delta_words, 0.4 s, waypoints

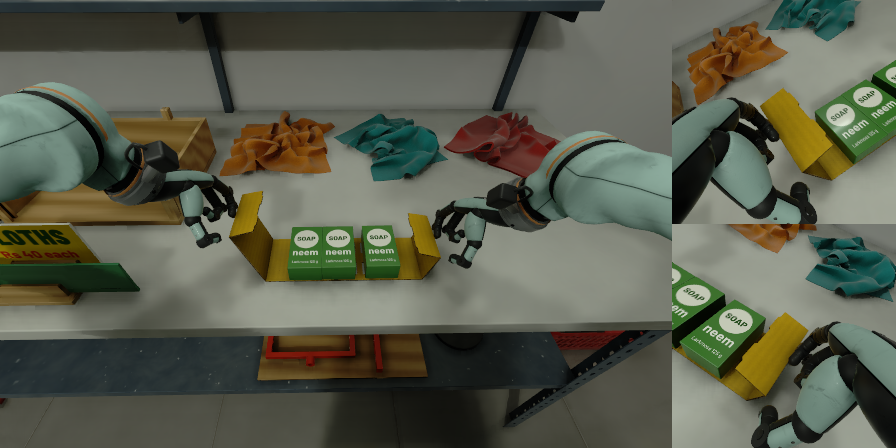R 158 349 299, -41 88 -24, -12 21 97, 30, tips 13 9 91, 13 69 91, 5 36 63. L -147 300 294, 43 88 -22, -8 -21 -98, 31, tips 13 -9 91, 13 -68 90, 5 -37 63. Base. Head 0 26. Camera 405, 0 70 71, 100 0 0

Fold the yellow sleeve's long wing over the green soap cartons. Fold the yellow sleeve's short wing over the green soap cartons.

R left 12 down 28 near 1 tipnear 1 open 1t500500500i500501501m500500500 L right 28 down 54 tipnear 1 open 1t500500500i500499501m500500500 B500500500
